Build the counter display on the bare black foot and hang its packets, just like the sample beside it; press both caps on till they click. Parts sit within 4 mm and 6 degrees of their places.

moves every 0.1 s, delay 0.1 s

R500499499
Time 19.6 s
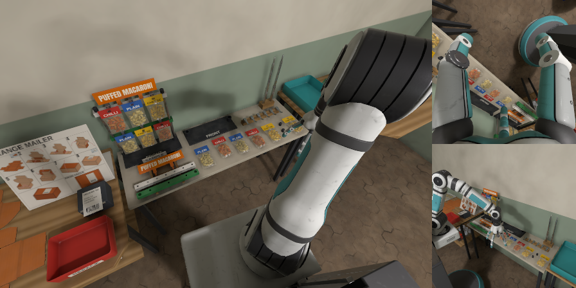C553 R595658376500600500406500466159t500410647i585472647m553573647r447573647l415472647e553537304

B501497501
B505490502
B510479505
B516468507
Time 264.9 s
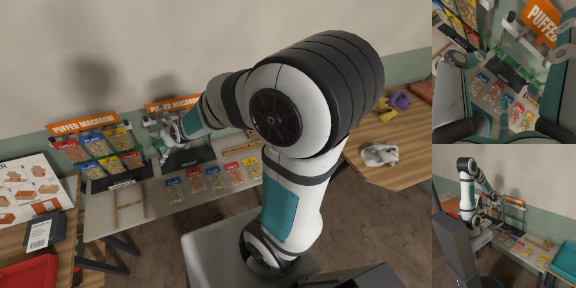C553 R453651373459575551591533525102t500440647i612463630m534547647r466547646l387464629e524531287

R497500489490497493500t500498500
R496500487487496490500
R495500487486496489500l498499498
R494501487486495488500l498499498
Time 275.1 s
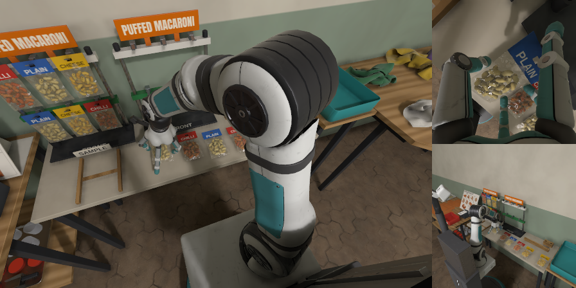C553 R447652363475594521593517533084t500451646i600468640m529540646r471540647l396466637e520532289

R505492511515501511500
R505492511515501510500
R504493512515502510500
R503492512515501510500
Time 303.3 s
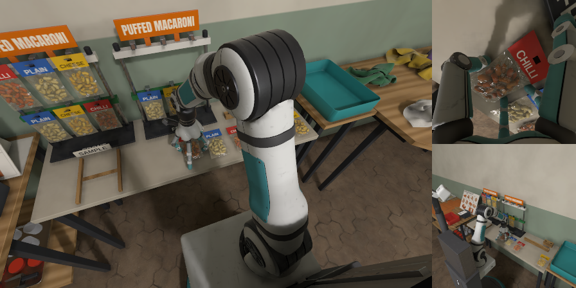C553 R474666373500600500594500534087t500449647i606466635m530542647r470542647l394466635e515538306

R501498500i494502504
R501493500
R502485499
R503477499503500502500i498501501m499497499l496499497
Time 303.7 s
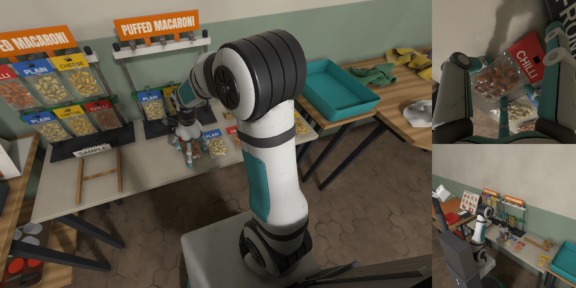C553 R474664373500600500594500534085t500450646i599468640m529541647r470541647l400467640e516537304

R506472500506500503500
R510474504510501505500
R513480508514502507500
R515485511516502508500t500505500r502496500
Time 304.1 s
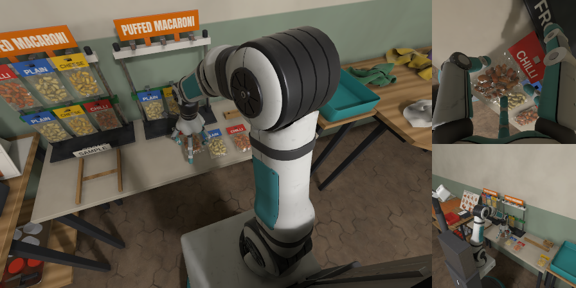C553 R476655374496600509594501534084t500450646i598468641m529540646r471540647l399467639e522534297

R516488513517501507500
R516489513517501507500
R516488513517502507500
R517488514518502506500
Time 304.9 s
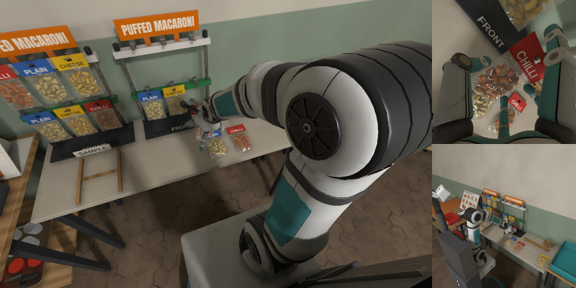C553 R488644387478579557595505530083t500451647i597468641m529540646r471540647l398467639e533530279

R510493510513501503500
R510494510512501503500
R510494511514501503500
R510494513517500504500
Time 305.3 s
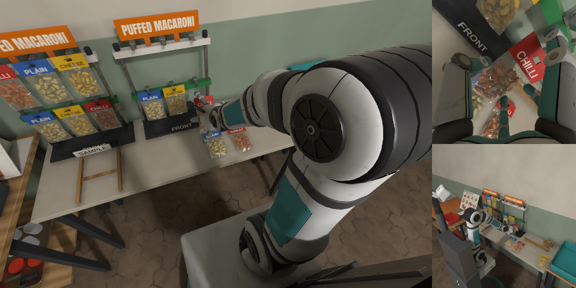C553 R492641393474565572595504531083t500451647i597468641m529540646r471540647l398467639e533530279

R510494514518500505500
R508494515518500505500
R508494515518500504500
R507495514518499504500
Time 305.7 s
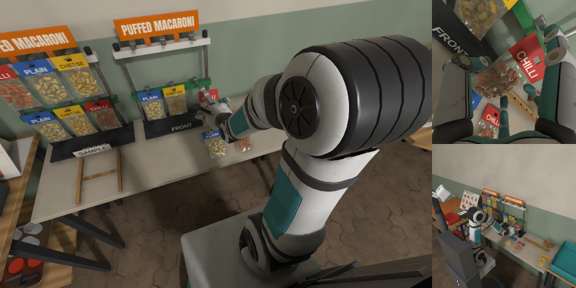C553 R496638399470542586595503532083t500451647i597468641m529540646r471540647l398467639e532530286

R506496514518499505500
R504496514518499505500
R504496512516500504500
R503497509513500503500
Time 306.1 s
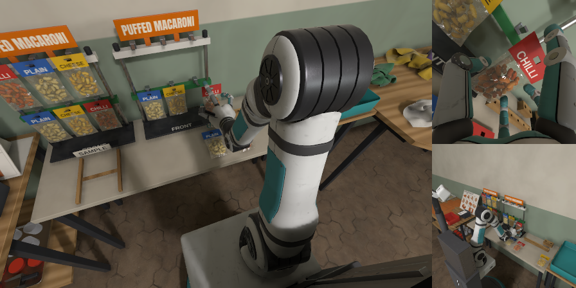C553 R498635406467516593594501533083t500451647i597468641m529540646r471540647l398467639e529535302

R502498506510500503500
R502498505507500502500
hold
hold
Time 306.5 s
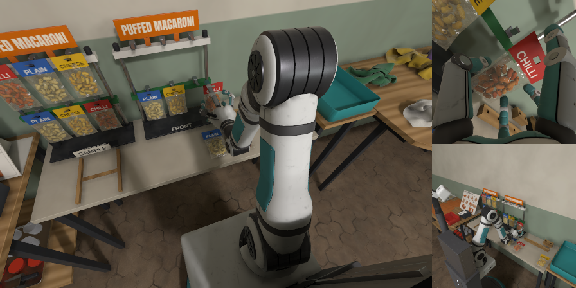C553 R499634409467501594594500533083t500451647i597468641m529540646r471540647l398467639e527539313

Rm498498500r503496499
hold
hold
hold
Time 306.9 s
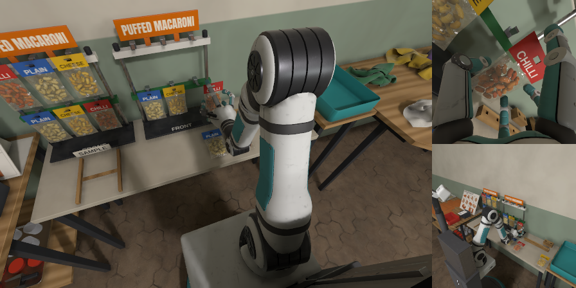C553 R499634409467500594594499533083t500451647i597468641m529540646r472540647l398467639e527539313

hold
R501499500
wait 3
R488499497m500497500r501496499
R475499495
R471499495
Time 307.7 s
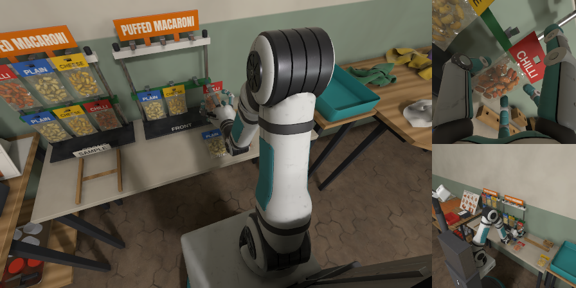C553 R497634409467500594594500533082t500451647i597468641m529540646r472540647l398467639e526540313

R474499498
R482500503
R491500508
R496501508500499500500
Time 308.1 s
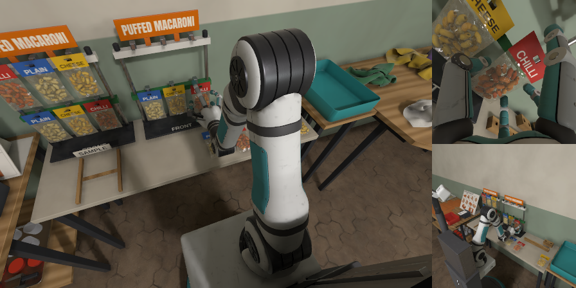C553 R486634409467500594594499533082t500451647i597468641m529540647r472539646l398467639e521540313

R499502506
hold
hold
hold
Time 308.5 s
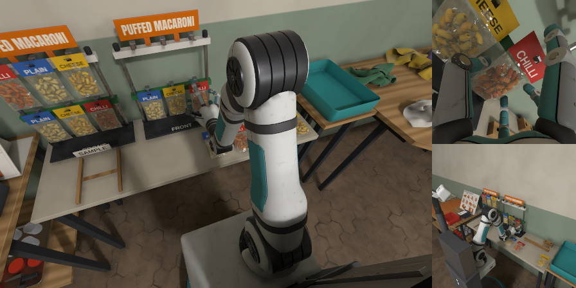C553 R484635411466500594594499534082t500451647i597468641m529539647r472539646l398467639e520542315

hold
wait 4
R499501505t500503500m500499500r500498500l499499499
R497503510t500501500m500499500r500499500l499500500
R497504510t500499500m500501500r500501500
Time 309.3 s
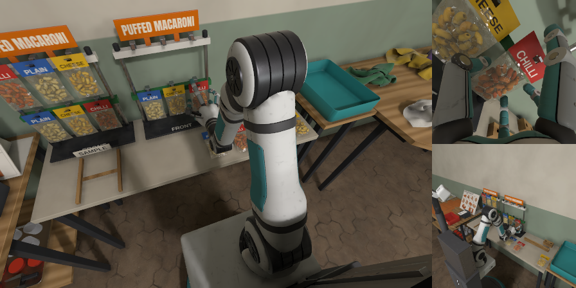C553 R484636413466500594594499534083t500450647i597468641m529540647r471539647l399467639e520542316

R498502506m501501500r499501500
R500501503t500499500m501501500r499501500
Rt500499500m501501500r499501500l501500501
R503499500t500495500m503504500r497503500l502500502
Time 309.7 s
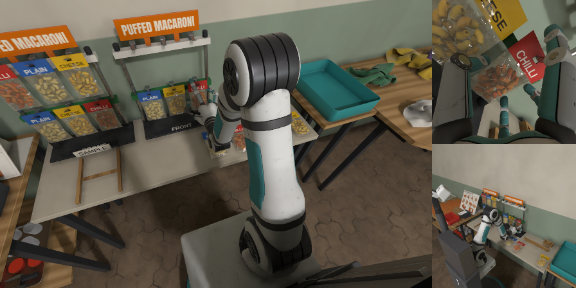C553 R483637416466500594594499534086t500448647i597468641m529541647r471541647l398467638e519544318

R503498499t500491499i507498495m505506500r495506500l495498496
R504498498i510496493m505506500r495506500l492497494
R504499497t500496500i512496491l490497492
Ri509497493
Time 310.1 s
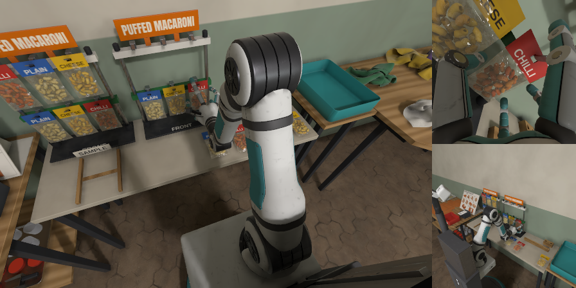C553 R484637415466500594594499534100t500440646i604466636m534546647r466546647l393465635e519544318

Rt500501500i506498495l496499496
Rl497499497
Rl497499497
Ri501500499
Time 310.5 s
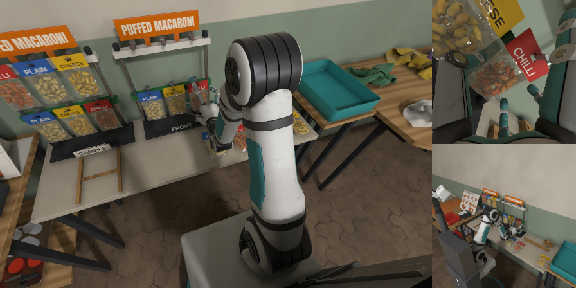C553 R484637415466500594594499534102t500441646i612464630m535547647r466547647l390465632e519543318

hold
Rl497499497
hold
R504498491
R509496479
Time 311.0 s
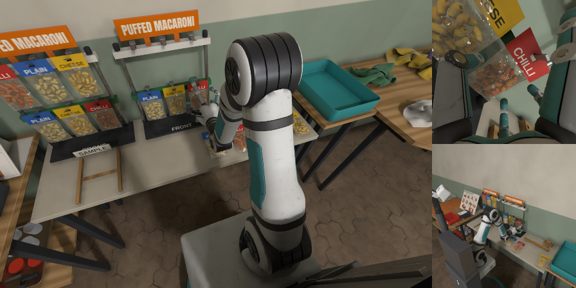C553 R484637415466500594594499534102t500441646i612464629m535547647r466547647l389464631e519543318

R513490474497501498500
R515482474492501495500
R513479481490501494500
R510481489491501494500
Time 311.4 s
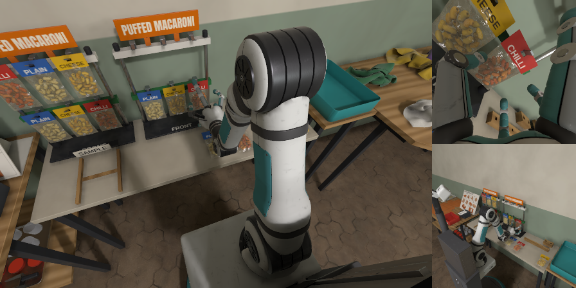C553 R489633405467507594594498533102t500441646i612464629m535547647r466547647l389464631e524537306

R508484495492501494500
R508484497493501495500
R508484496493501495500
R508485496492500495500
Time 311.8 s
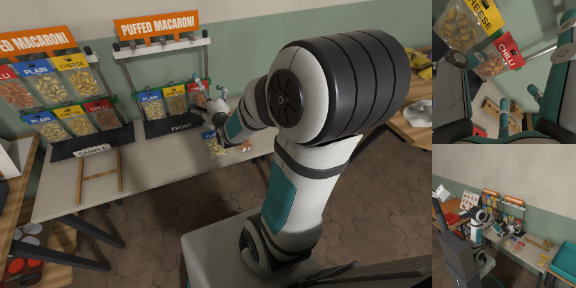C553 R492626402469521593594493533102t500441646i612464629m535547647r465547647l389464631e531531288

R508485496492500495500
R508485496492501495500
R508487496492501495500
R509490495492500495500
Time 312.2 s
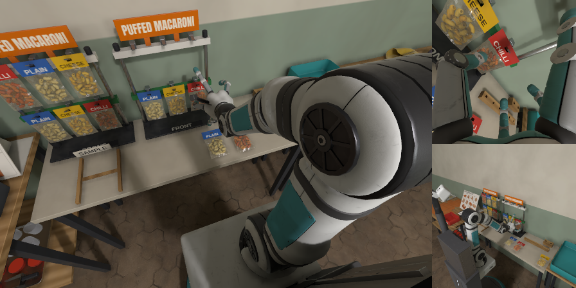C553 R496620400473535589594489533102t500441646i612464629m535547647r465547647l389464631e536529271

R509492495492500495500
R509493496492501496500
R512495495489501495500
R515498493486501494500
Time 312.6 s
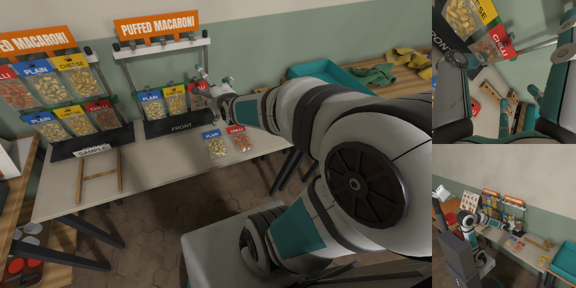C553 R500617398476548584593487534102t500441646i612464629m535547647r465547647l389464631e538530263

R517502492484501493500
R519508491483502493500
R520512491483502494500
R520516491482502494500
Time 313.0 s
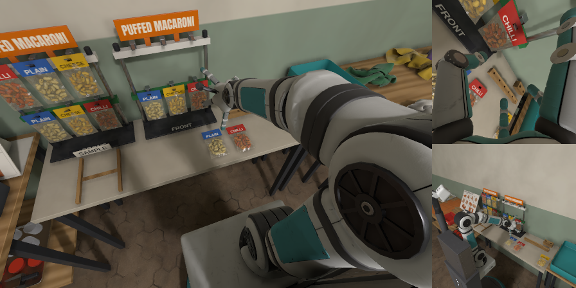C553 R507620394484569571592485535102t500441646i613464629m535547647r465547647l389464631e538530262

R520520491482502495500
R520523491482503495500
R520524490482503496500
R519523491482502497500
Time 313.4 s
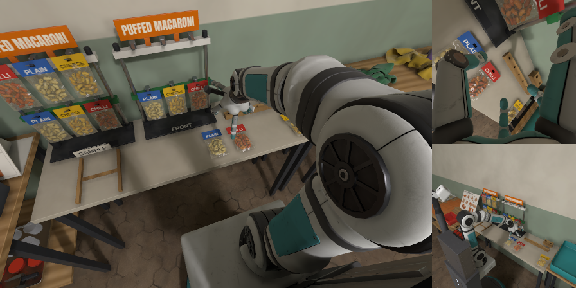C553 R516629389492586550592487536102t500441646i613464629m535547647r465547647l389464631e536529270

R519522491482502497500
R519522492482503497500
R518522492482503497500
R517523492482502498500
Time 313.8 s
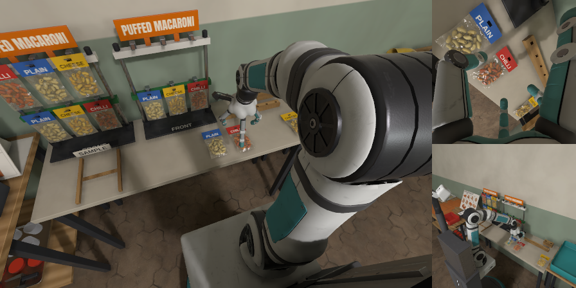C553 R524640385498597525593493535102t500441646i613464629m535547647r465547647l389464631e535530283

R514523495484502499500
R510524499486501499500
R505522501491501499500
R501517502496500500500
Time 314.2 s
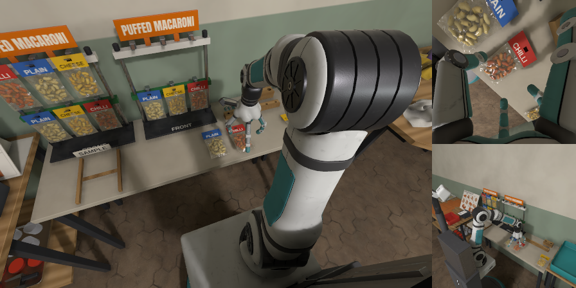C553 R530651383500600502594499535102t500441646i613464629m535547647r465547647l389464631e534533297

R500509502499500500500
hold
hold
hold
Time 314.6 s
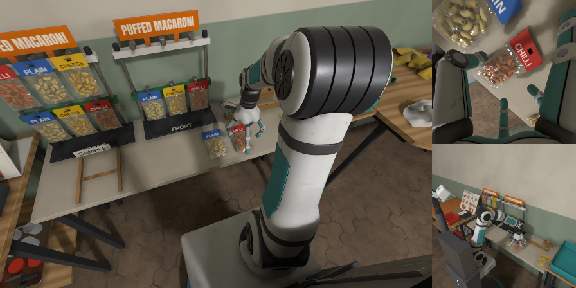C553 R530654383500600500594500534102t500441646i613464629m535547647r465547647l389464631e534534300

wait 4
R501500499
R501505500
R501514503
R501520504500501500500
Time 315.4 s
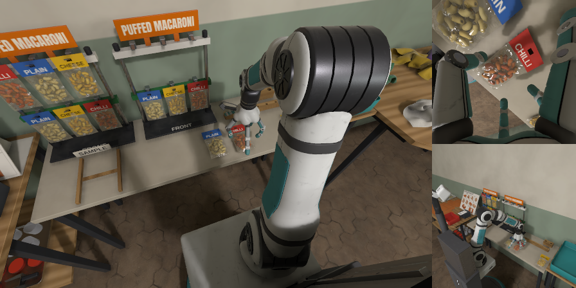C553 R530656384500600500594500534102t500441646i613464629m535547647r465547647l389464631e534534301

R501520502
R501517500
R500513499
R500508499
